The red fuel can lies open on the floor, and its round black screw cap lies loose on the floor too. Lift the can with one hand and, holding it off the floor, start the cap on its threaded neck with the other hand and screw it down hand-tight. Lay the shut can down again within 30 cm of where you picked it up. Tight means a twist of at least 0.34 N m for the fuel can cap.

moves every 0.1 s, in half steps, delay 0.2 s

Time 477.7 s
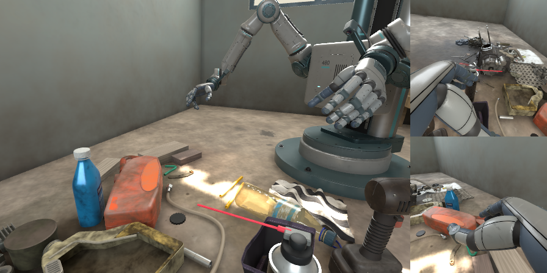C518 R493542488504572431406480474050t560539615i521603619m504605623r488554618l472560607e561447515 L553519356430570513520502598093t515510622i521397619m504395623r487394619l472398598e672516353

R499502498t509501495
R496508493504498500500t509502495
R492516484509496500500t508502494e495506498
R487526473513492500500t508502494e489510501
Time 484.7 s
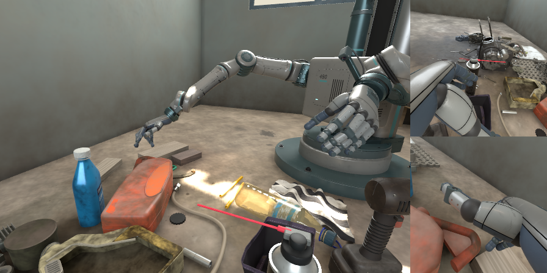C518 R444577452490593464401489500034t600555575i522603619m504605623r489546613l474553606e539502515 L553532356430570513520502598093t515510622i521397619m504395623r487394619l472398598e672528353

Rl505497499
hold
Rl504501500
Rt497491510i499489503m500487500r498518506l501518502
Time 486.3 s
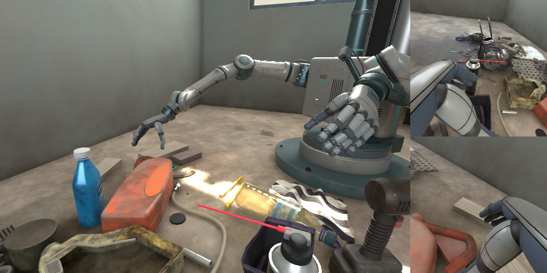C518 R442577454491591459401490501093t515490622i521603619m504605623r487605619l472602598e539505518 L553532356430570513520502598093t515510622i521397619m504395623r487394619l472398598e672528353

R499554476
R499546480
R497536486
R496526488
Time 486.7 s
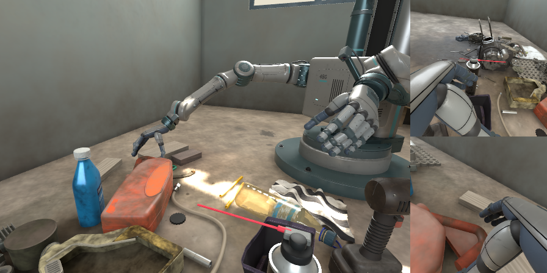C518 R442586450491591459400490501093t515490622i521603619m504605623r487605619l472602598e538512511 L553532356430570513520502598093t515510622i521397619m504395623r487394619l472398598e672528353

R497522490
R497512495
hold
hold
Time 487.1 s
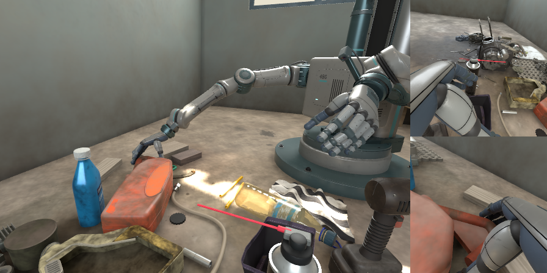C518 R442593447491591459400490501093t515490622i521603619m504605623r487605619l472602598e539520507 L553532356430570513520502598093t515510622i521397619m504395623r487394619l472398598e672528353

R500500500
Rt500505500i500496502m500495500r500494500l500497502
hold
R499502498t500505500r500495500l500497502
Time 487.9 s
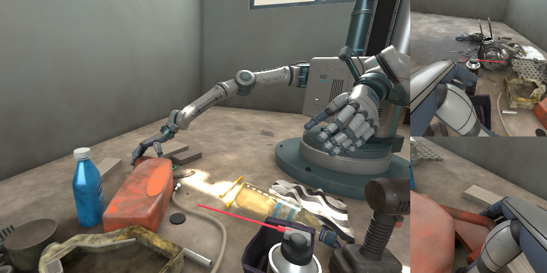C518 R441594446490591459401490501092t515493622i522602620m504599623r488597619l472597601e540521506 L553532356430570513520502598093t515510622i521397619m504395623r487394619l472398598e672528353

Rm500496500r500495500l500496502
Rt500503501i500499501m500501500r500502500l500501500 Li499500500m500505501r500501500
Rt500506501i500498501m500501500l500502499 Li497500500m500526499r500518503l500506503
Li496500500m501554484r501548496l501526507
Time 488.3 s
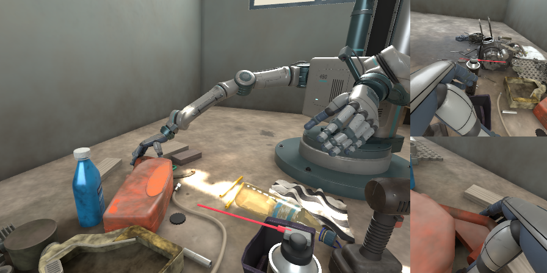C518 R441594446491591459400490501093t515492622i522603619m504596623r488591619l472592603e540521506 L553532356430570513520502598093t515510622i521397619m504395623r487394619l472398598e672528353

Rm500498500 Li495500500m502559468r502563476l507555495
Rt499502500i499497501m500497500 Lm502541466r503553462l509559475
Rt499502500l500499500 Lr503529463l508542467
Rr500499500 Lm501505490r501509482l504516478
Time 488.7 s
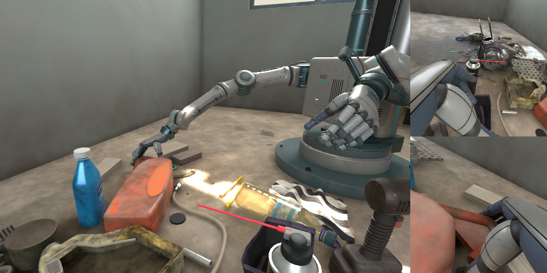C518 R441594446491591459400490501089t516495623i522603619m504597623r488595619l472595602e540521506 L553532356430570513520502598070t515510622i516397619m505454603r489451609l476438603e672528353

Lr501502495l502504489
Rt500510501i500495501m500496500 Lr500501497l501501496
Rt501528501i500486503m500491500
Rt502544496i499478504m500486500 Lr500501495l501501498
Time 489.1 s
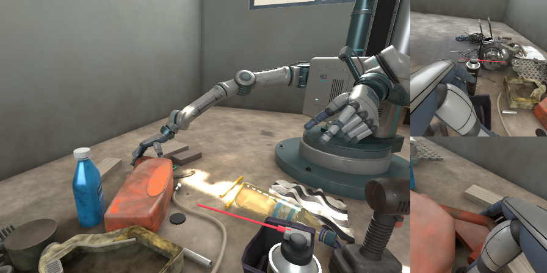C518 R441594446491591459401490501089t515495622i521602620m504596623r488595619l472594602e540521506 L553532356430570513520502598065t515510622i515397619m506463587r491468583l481467574e672528353

Rt502542496i499477504m500485500 Lr500501498
Rt501538494i498472503m501480498r500497500l500498501 Lr500500498
hold
hold
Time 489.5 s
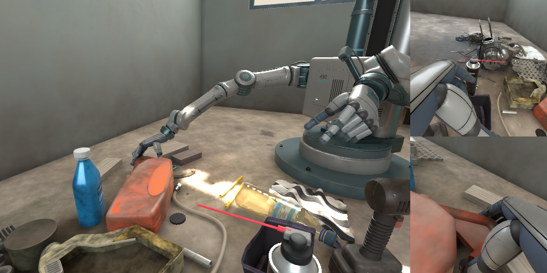C518 R441594446490591459401490501077t516506622i522601620m503595623r488594619l472594602e540521506 L553532356430570513520502598065t515510622i515397619m506463587r491469579l482468571e672528353

Rt502535495
hold
R503502501
hold
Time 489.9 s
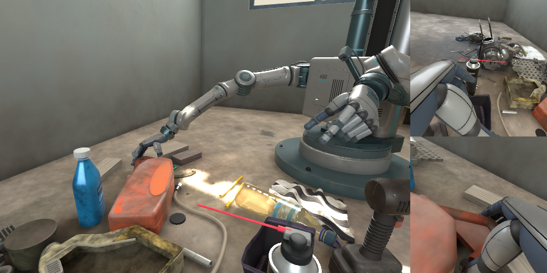C518 R441594446490591459401489501075t515506622i522599620m504594623r488592619l472592603e540521506 L553532356430570513520502598065t515510622i515397619m506463587r491468579l482468571e672528353

R503502501
hold
hold
hold
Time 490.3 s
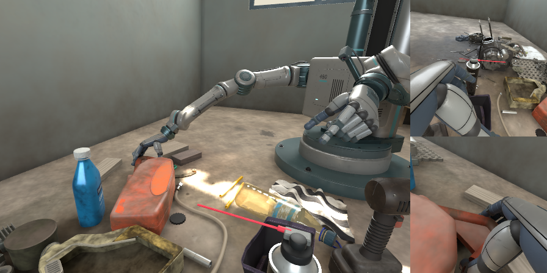C518 R441594446490591459401490501075t515506622i522599621m504594623r488592619l472592603e540521506 L553532356430570513520502598065t515510622i515397619m506463587r491468579l482468571e672528353

hold
hold
hold
hold
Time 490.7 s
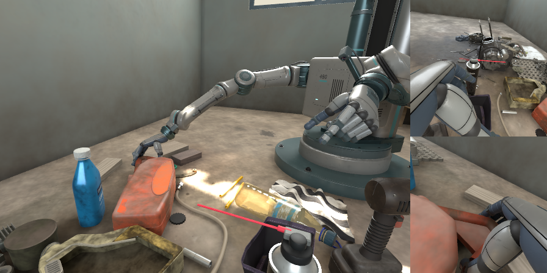C518 R441594446490591459401490501074t515507622i522598621m504593623r488592619l472592603e539520506 L553532356430570513520502598065t515510622i515397619m506463587r491468579l482468571e672528353

hold
hold
hold
hold
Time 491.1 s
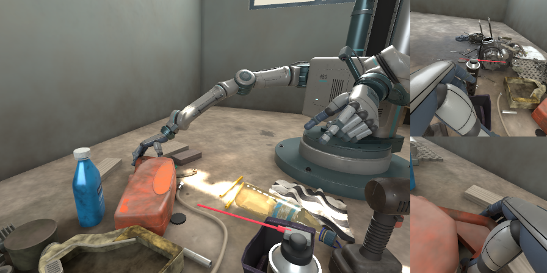C518 R441594446490591459401490501073t516508622i522598621m504593622r488592619l472592603e539520506 L553532356430570513520502598065t515510622i515397619m506463587r491468579l482468571e672528353

Ri497476503m501481499
hold
hold
hold
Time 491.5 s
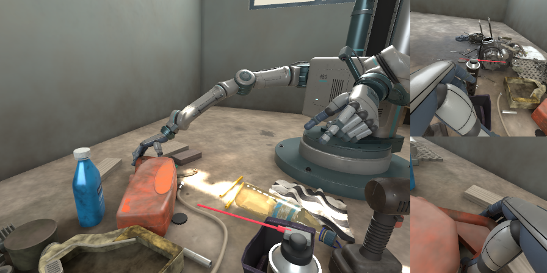C518 R441594446490591459401490501072t516508622i522598621m504593623r488592619l472592603e539521506 L553532356430570513520502598065t515510622i515397619m506463587r491468579l482468571e672528353

hold
hold
hold
hold
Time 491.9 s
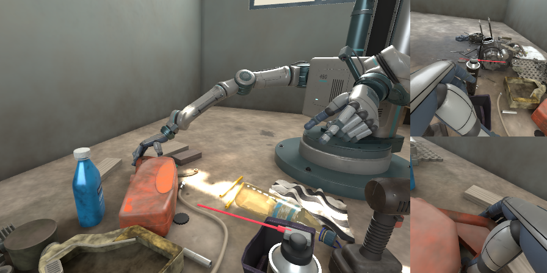C518 R441594446490591459401489501071t516508621i522597621m504592623r488592619l472592603e540520506 L553532356430570513520502598065t515510622i515397619m506463587r491468579l482468571e672528353

R501478502510498502500 Lt500491500i500507502
R500450504518498504500e493450504 Lt500488500i500511503
R492414506524500508500t499531496i498479502 Lt500488500
R488398508530500510500 Lt500491497i500507501
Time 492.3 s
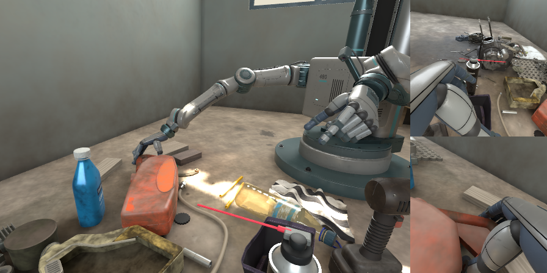C518 R441591447489592463401488500069t517510621i521596621m503591623r488592619l472592603e539518506 L553532356430570513520502598059t515506622i515400620m506463587r491468579l482468571e672528353

R488388504533498513500 Lt500489490i500508494
R488396504533498513500t499533491i500477501m502478497r500495500l500496502 Lt500490487i500507493
R487396500534496514500t502537489i500479500r500490500l501491503 Lt500495492i500505492
R487400497532492515500e509464487 Lt500497494i500504493
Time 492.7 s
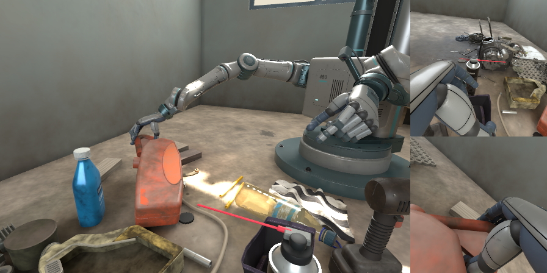C518 R439573449482596480402481498060t515512623i520588623m503586623r488592619l472592603e540503505 L553532356430570513520502598041t515493619i515410621m506463587r491468579l482468571e672529353

R490408494529488514500t502540488m501484497 Lt500499498i500504494
R492414493529484514500 Lt500494497i500505500m500501498r500501498l501500499
R494422487530482516500 Lt500499499i500502497m500501500r500500499l500499500
R495426485529480517500 Lt500497499i500504499m500501499r500500498l501500500
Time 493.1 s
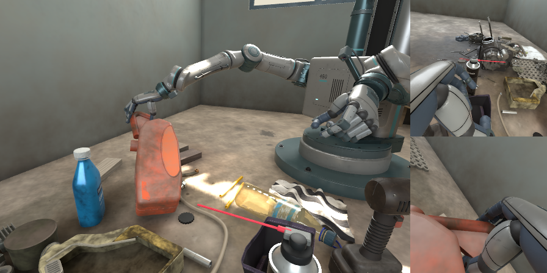C518 R435550449471596505405472485058t515511623i521585623m504584623r488582619l473583606e542495502 L553532356430570513520502598031t515486609i515418610m506463587r491468579l482468571e672528353

R496432484526480516500 Lt500502500i500499497m500500501r501500500l500500501
R499438480526480516500 Lr501500500
R500444478526478516500 Lt500502500r500501500
R503448474525478514500
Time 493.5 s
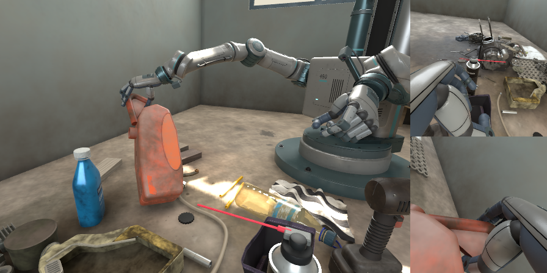C518 R434534446458589519413466466058t516511623i521585623m504584623r488582619l473583606e544489499 L553532356430570513520502598027t515484608i515420609m506464587r492468578l482468570e672528353

R505450470525478514500e506490495 Lr499500500
R507454470524476517500
R507462470523476515500
R510466466523476515500
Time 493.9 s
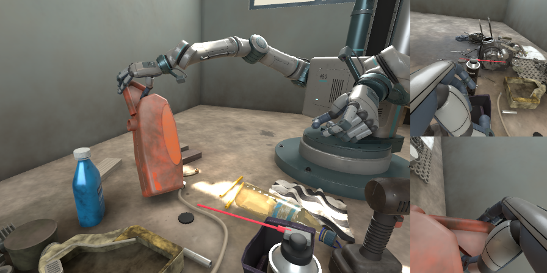C518 R434523441445579527424465445058t516511623i521585623m504584623r488582619l473583606e546486496 L553532356430570513520502598029t515486608i515419608m506464587r491469578l481468570e672528353

R514472462522474513500
R518474460522474513500i499484500
R522478458522474513500
R523484457522474513500 L496500502499502498500
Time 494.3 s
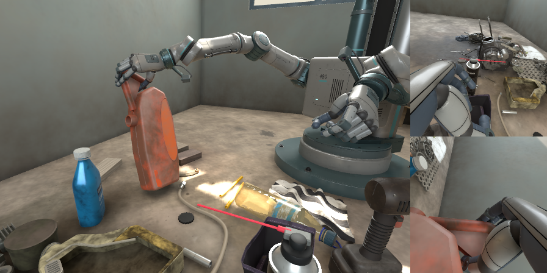C518 R436516433431567528440469427058t516511623i521585623m504583623r488582619l473583606e548483495 L553532356430570513520502598029t515486608i515419608m506464587r491469579l481468571e672528353

R527492455520474513500 L472506507495512494500
R530496452519474511500 L448512512487522488500
R532502453521474510500e506494495 L437514518486528485500
R535498454521474512500e507492496 L434514520486530485500
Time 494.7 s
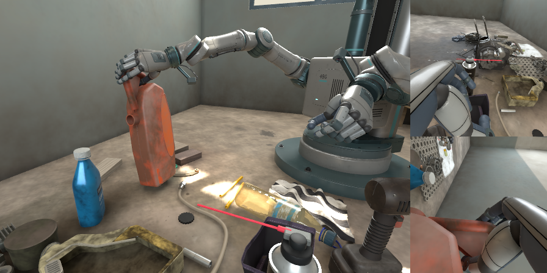C518 R440514423419554524458476412058t516511623i521585623m504584623r488582619l473583606e550480493 L549533357433573515526504596029t515486608i515419608m506464587r491469579l481468571e670526352

R531474464518478509500 L434514520484530486500
R526448480512480505500 L434514520485530487500
R522442513506476504500 L434514520487530487500
R523454542504468503500t498540487i499483500m501485498 L434514520486530485500
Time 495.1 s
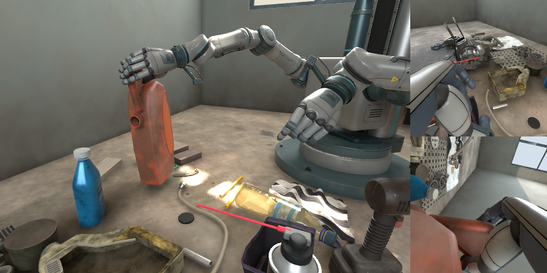C518 R446510414412545516476486404058t517511623i521586623m504584623r488582619l473583606e552478492 L536536362446582519547511588029t515486608i515419608m506464587r491469579l481468571e658509347

R522468554503466501500 L438512520487528487500
R523482551502468499500 L442512518487526488500
R522492549500468500500 L444516517487524488500
R522490554500466500500 L440520519487526487500
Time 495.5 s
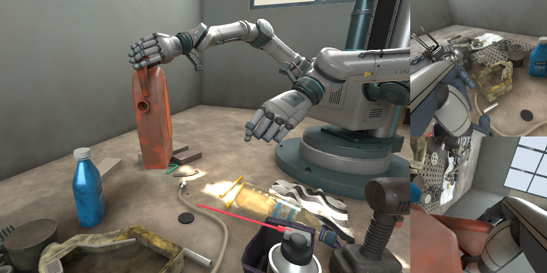C518 R450501420410543499495488401058t517511623i521586623m504584623r488582619l473583606e553470506 L524539365458588521564513576029t515486608i515419608m506464587r491469579l481468571e644494348

R521488561503466501500 L436526519486528485500
R520484562503464501500 L436532519487528487500
R520486562501462502500 L435540521487530487500
R520486562501462502500t497540488 L435548521484530486500
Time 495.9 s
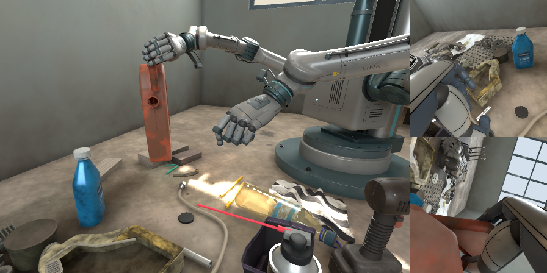C518 R456499431413542475523489403058t517512623i521586623m504584623r488582619l473583606e545484531 L510545370473595518580512559029t515486608i515419608m506464587r491469579l481468571e628487352

R520486559503462501500 L435554521484530486500
R521486556503462501500 L436562520487528487500
R521488556501462502500r500494500 L436572520487528487500
R521488556501462502500 L438580520487528487500
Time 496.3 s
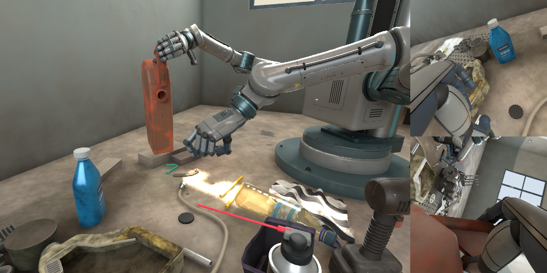C518 R460496441421541455546490412058t516512623i521586623m504584623r488582619l473583606e544498542 L498554374485598512591509541029t515486608i515419608m506464587r491469579l481468571e610486359

R520488557503462501500 L444588517487524488500
R521486555503462501500t497540487r501500500 L454594512489520492500
R521488555503462501500 L470596508493512495500
R521488555503462501500 L486594503496506497500
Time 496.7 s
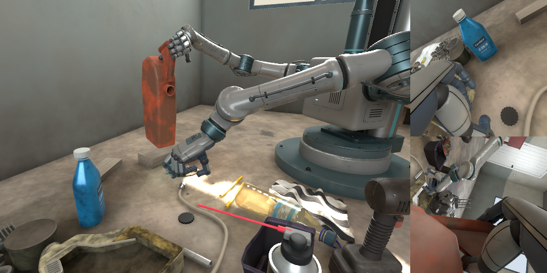C518 R466493454438540433571491430058t516511623i521586623m504584623r487580620l473583606e545502545 L484573378498600503598501519029t515486608i515419608m506464587r491469579l481468571e593497369

R519488551503464501500r500495500 L497578499
R517488543503468501500 L499556498
R512492530503478501500 L499532498
R507496514r500499500 L501514497
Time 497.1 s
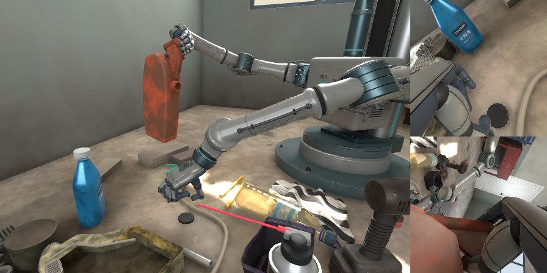C518 R471491465457540419587492451058t516511623i521586623m504584623r488581620l473583606e543501540 L481591379501600500599499515029t515486608i515419608m506464587r491469579l481468571e586510375

hold
L500498500
R500498500501500502500
Rr501497500
R502498499502500504500
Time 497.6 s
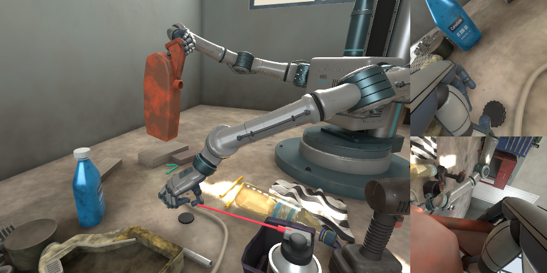C518 R472490467463540416590492457058t516511623i521586623m504584623r487581620l473583606e542499537 L481594379500600500599500515029t515486608i515419608m506464587r491469579l481468571e585513376

hold
hold
L509518500
L519536502
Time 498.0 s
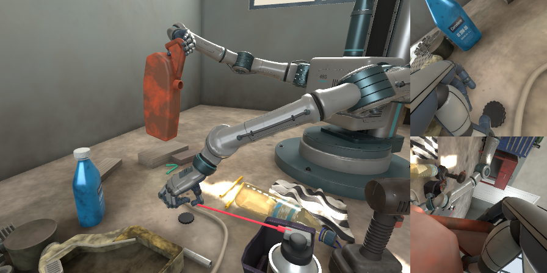C518 R472490467463540416590493457058t516511623i521586623m504584623r488581620l473583606e542499537 L481594379500600500599500515029t515486608i515419608m506464587r491469579l481468571e585512376

L519544502
L512536501
L506528499
L502518499
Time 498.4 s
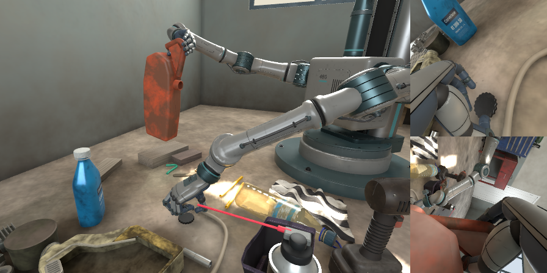C518 R472490467463540416590493457058t516511623i521586623m504584623r488581620l473583606e542499537 L484600379500600500599500515029t515486608i515419608m506464587r491469579l481468571e586514375

L500508500
hold
hold
Lt501495498i501505497
L500504500
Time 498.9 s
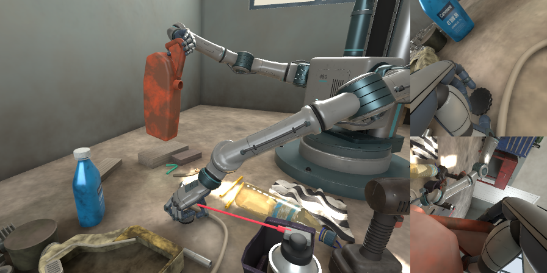C518 R472490467463540416590493457058t516511623i521586623m504584623r488581620l473583606e542499537 L485605379500600500599500515029t515486608i515419608m506464587r491469579l481468571e586517375

Lt501495498
Lt501496498i501503499
Lt500499500
Lt500496500i501505499m500501497r500501497l501500498
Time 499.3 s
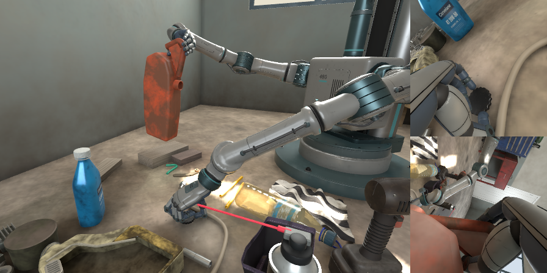C518 R472490467463540416590493457058t516511623i521586623m504584623r488581620l473583606e542499537 L485605379500600500599500515022t516481606i516423605m506464587r491469579l481468571e586517375

L500496500m500501496r501501496l502500497
L500478500t500496499i500505499m500502496r501501496l502500497
L501456502t500496499i500505499m500501496r500501496l501500497
L499428507504496503500t500496498i500504499m500501496r500501496l501500497
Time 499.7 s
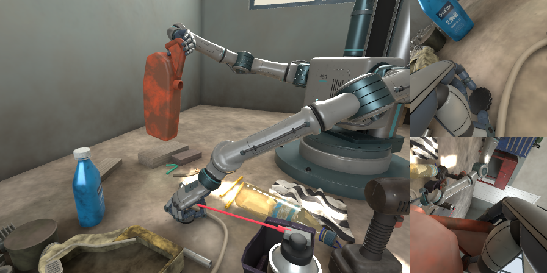C518 R472490467463540416590493457058t516511623i521586623m504584623r488581620l473583606e542499537 L485604379500600500599500515019t516479606i517425605m506465584r492469576l482468568e586517375

L502408517510494506500t501496498i501504499r500501496l501500497
R501496502 L502424521513494509500t501498499i500504501m500498506r500499504l500499505
L500466513509496504500t501498500i500503501
Rt496540487r500498500 Lt500498501i500503501
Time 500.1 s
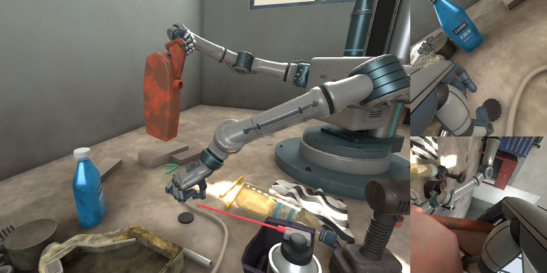C518 R472490467463540416590493457058t516511623i521586623m504584623r488581620l473583606e542499537 L485589382497600505598502518010t517474604i518431604m507466580r492470572l483469564e588507372

Lt500497500i501504500
Lt500497500i501505500
Lt500497500i500505500
Lt500497500i500505499
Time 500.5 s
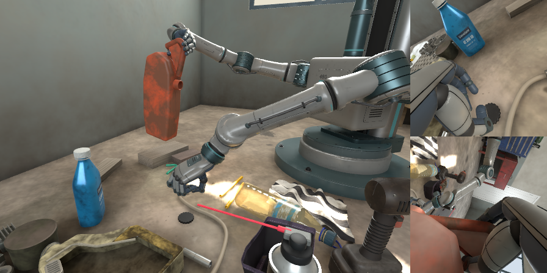C518 R472490467463540416590493457058t515511623i521586623m504584623r488581620l473583606e542499537 L485587383496600507598503519008t517472604i518434605m507464587r492469578l482468570e590505370

Lt500497500i500505499
Lt500497500i501505499
Lt500497500i501505499
Lt500497500i501505499
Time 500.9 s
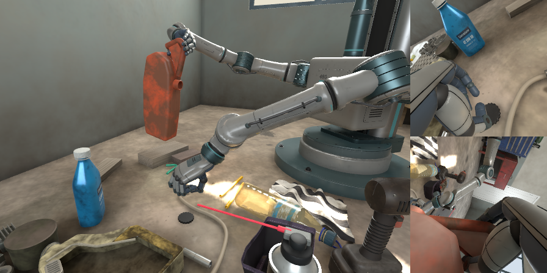C518 R472490467463540416590493457058t515511623i521586623m504584623r488581620l473583606e542499537 L485587383496600507598503519000t517467604i519441604m507464587r492469578l482468570e590505370

L500498500t500496500
L500500500t500502500i498491501
L499506498498500501500t499516501i497479502
L500512496497502499500t498520504i496474505
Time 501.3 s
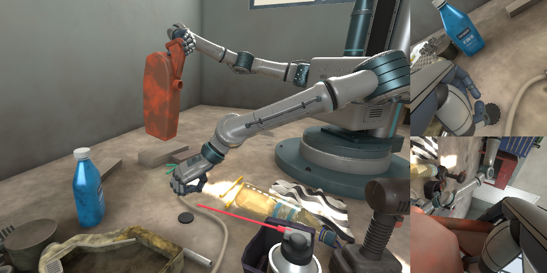C518 R472490467463540416590493457058t515511623i521586623m504584623r488581620l473583606e542499537 L485587383496600507598503519000t517464604i520446603m507464587r492469578l482468570e590505370

L500514496497502499500i497482503
L500514496497502499500t499510501
L500516496
L499514494497500499500
